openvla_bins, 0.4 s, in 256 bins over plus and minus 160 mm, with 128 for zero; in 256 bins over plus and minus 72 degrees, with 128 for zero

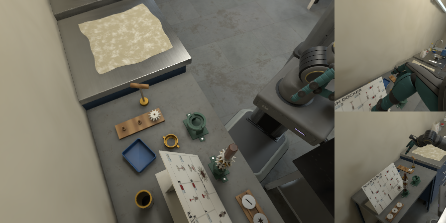R 263 -2 353, -34 83 45, -80 -51 32, 61, tips 13 -11 103, 13 89 104, 5 37 63. Camera 888, -5 -47 -88

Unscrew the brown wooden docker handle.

103 120 156 134 128 118 191 128 128 128 128 128 128 128 128 128
